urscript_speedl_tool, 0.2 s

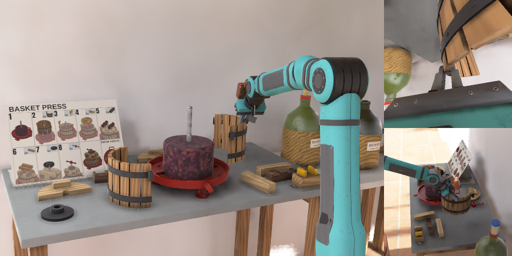R 227 465 1905, -15 74 66, -97 0 -23, 14. Base. Camera 660, 1 26 97, 100 -4 0

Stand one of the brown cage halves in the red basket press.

speedl(in_tool([-0.051, 0.080, -0.028, -0.48, 0.00, -0.55]), a=5)
rq_move(255)
set_base([0.000, 0.000, 0.00])
